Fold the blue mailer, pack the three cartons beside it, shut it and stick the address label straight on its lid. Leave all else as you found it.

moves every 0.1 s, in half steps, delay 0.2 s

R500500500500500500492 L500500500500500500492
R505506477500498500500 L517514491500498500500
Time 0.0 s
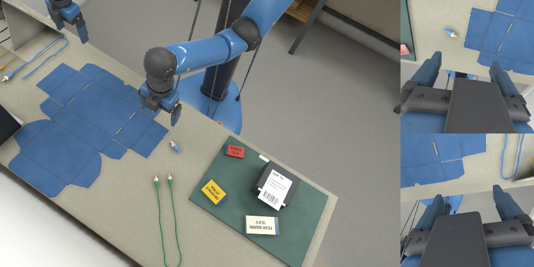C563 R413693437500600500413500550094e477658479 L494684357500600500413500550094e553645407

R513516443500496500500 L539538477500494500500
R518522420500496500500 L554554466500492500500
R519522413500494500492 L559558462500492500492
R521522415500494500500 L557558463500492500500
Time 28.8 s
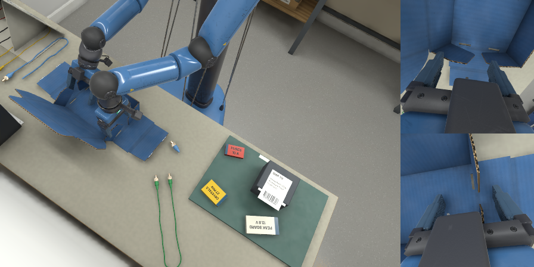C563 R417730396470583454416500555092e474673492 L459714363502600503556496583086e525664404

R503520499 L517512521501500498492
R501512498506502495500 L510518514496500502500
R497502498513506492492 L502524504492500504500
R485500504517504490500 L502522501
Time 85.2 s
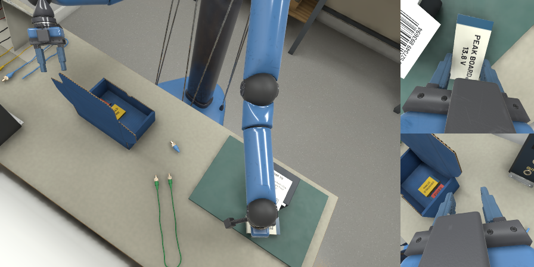C563 R405697399516562423402501480050e462672485 L577723283526597499496500400055e560647361

L465406505500514500500
L451444529501532498500
L438476552501550498500
L426494568498564499500
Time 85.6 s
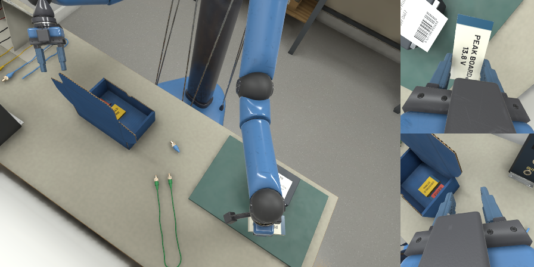C563 R404697399516562423402501480050e462672485 L570704284526597495484499401055e556652367

L420502578498570499500
L416502583498570499500
L413502584500570500500
L412504583501570498500
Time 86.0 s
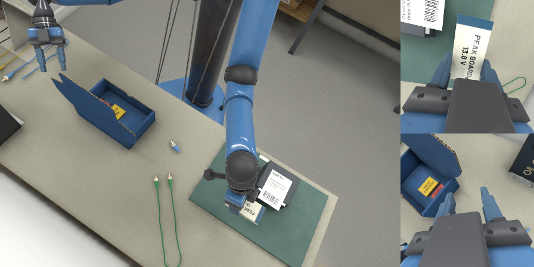C563 R404697399516562423402501480050e462672485 L552703300521596481438498422055e552665388

L412504583498570499500
L412504583498572499500
L411502584500572500500
L410502586500572500500
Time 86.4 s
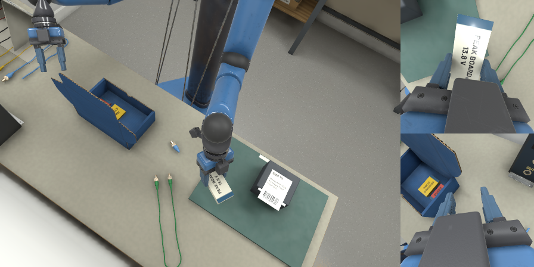C563 R404697399516562423402501480050e462672485 L533703318509596472406499465055e552671407

L410504586498572499500
L412504585500570500500
L416504580500570500500
L419504575499568502500
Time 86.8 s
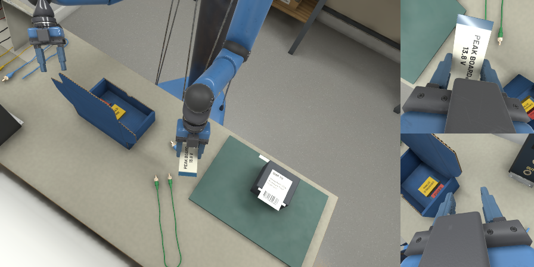C563 R404697399516562423402501480050e462672485 L513703337495595470402500518055e555673420

L416504576499552502500
L411506577500532500500
L398512578502516501500
L388516578
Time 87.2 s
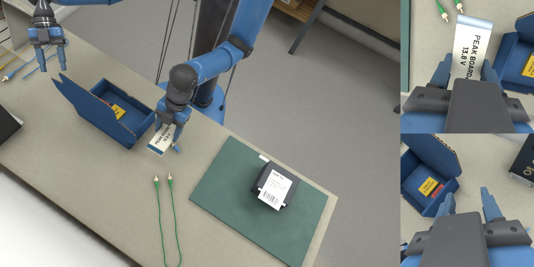C563 R405697399516562423402501480050e462672485 L495704354484595473415501553055e557673424

L384516581
L390514575
L431508547
hold
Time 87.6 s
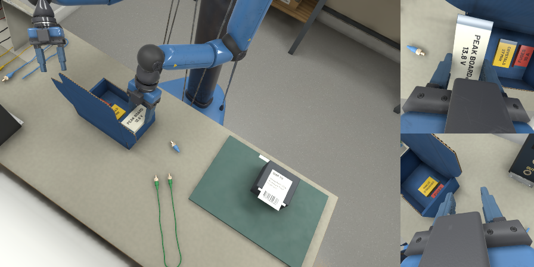C563 R404697399516562423402501480050e462672485 L471707371483595474417501555055e549673420

hold
hold
L500500500
hold
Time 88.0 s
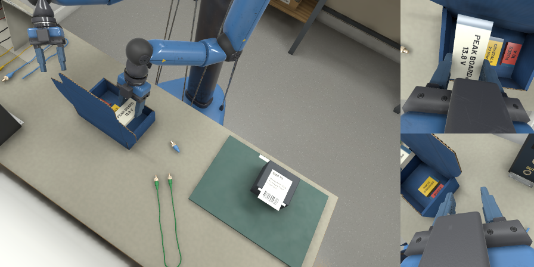C563 R405697399516562423402501480050e462672485 L468708373483595475417500555055e548673420

L496500499
L496500499
hold
hold
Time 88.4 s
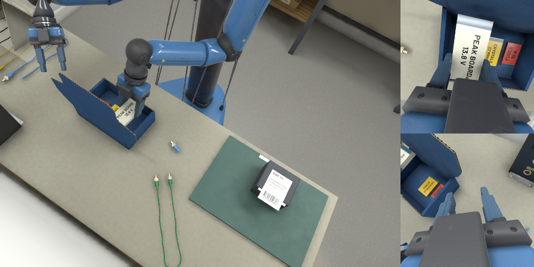C563 R404697399516562423402501480050e462672485 L467708373483595475417500555055e548673420

L501540503505500496500
L501580503507500493500
L499586502505500496500
L500570500
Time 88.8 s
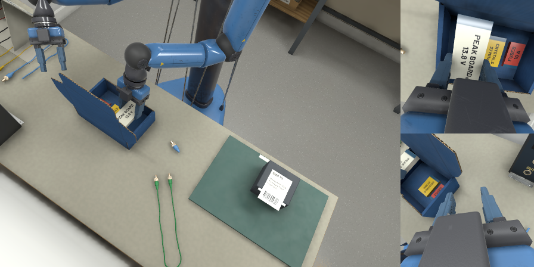C563 R405697399516562423402501480050e462672485 L467717373486596478417500555055e547672420

L502552501
L502538501500500500510
L502520501500500500507
hold
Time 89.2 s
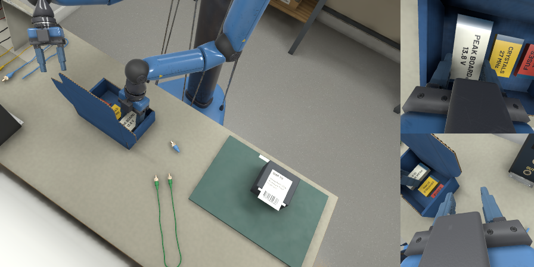C563 R404697399516562423402501480050e462672485 L467730373486597479417500555055e548673420

hold
hold
hold
hold
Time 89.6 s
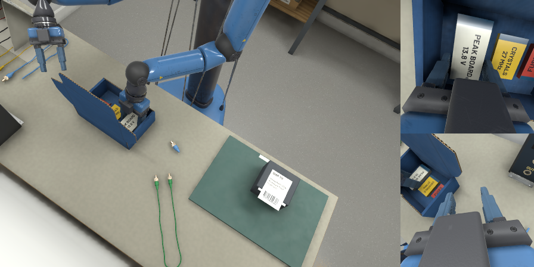C563 R404697399516562423402501480050e462672485 L467731373486597479417500555062e548673420

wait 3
L500486500
L500468500
L500446500
L499426497499500502500
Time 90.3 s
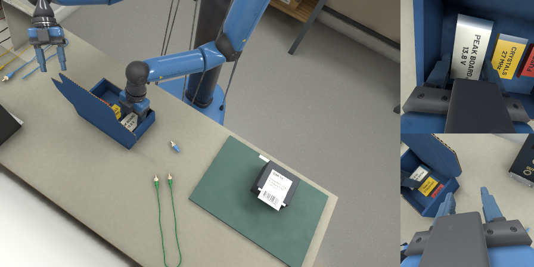C563 R404697399516562423402501480050e462672485 L467728373486597479417500555062e548673420

L497408476492500504500
L497404454486504510497
L507432454482520519500
L521466456481538528500
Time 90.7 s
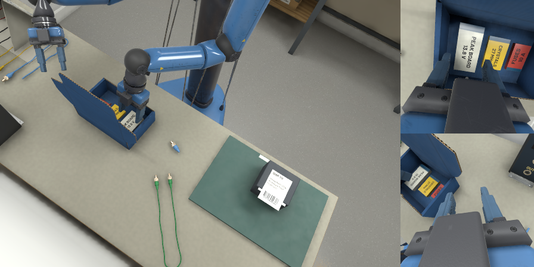C563 R404697399516562423402501480050e462672485 L467711369483595475417500556062e547672419

L536482452481546531500
R506498499 L545482448480548532494
R513500492 L548480448478550531500
R522500486 L549478446478550531497
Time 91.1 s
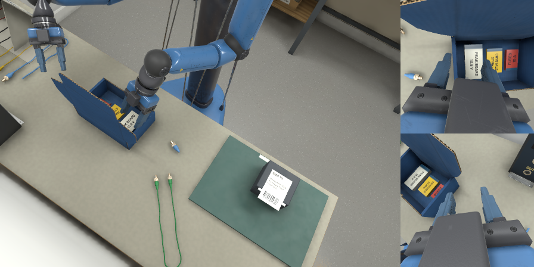C563 R405697399516562423402501480050e462672485 L472702359456585471437494578053e559673426

R527500482 L549480446478550531500
R527500482 L546482451480546530500
R517500490 L528486470486528520500
hold
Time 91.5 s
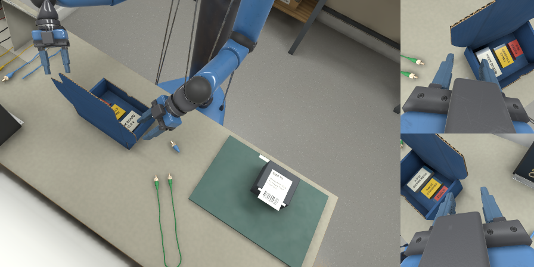C563 R409697396516562423402501481050e465673486 L483698347428567482472496596050e559673428

hold
hold
R500500500
hold
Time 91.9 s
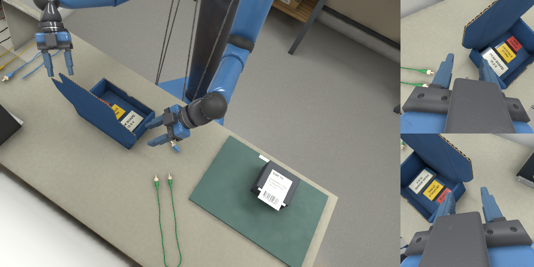C563 R411697395516562423402501480050e465673486 L486697345423562485480499598050e559673427

R505500472500496500500 L488500497500502500500
R509500426500492500500 L465500491500504500500
R514500415500490500492 L447500485501506498500
R518500442500490500500 L443502485501508498500
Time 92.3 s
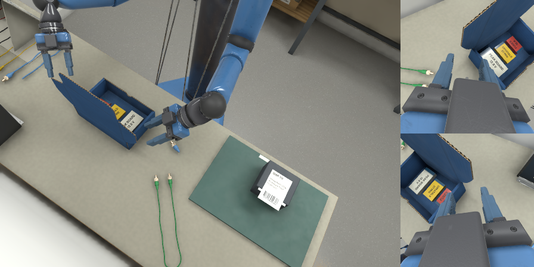C563 R412697390518562423402501478050e462672483 L484697345423562486481499598050e558673425

R515500471500492500500 L448500491500508500492
L459498503499508502500
R507498505500510500492 L474498509500506500500
R509498508502530501500
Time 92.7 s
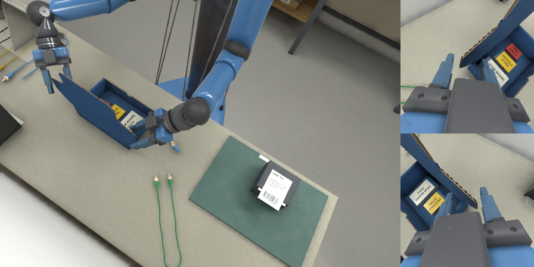C563 R415697378522562425404501472042e459671478 L471697342423562491487499599050e554673417

R509500508502542501495 L501498506500490500492
R512500508500544500500 L504500508500472500500
R514498505500544500492 L503500509500458500494
R516498501500542500500 L504500512500454500500
